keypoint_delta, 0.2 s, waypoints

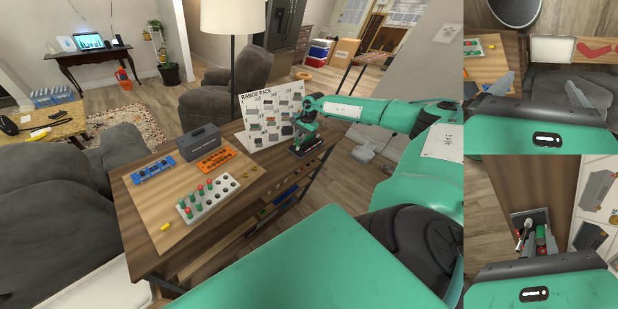R 347 529 634, 0 100 0, -59 0 81, 20. L -472 233 68, 0 100 0, -89 0 -46, 110. Base. Head -28 45. Camera 599, 0 71 71, 100 0 0

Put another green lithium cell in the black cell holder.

R500504500494500508506500492 L500500500500500500500500500 E501500
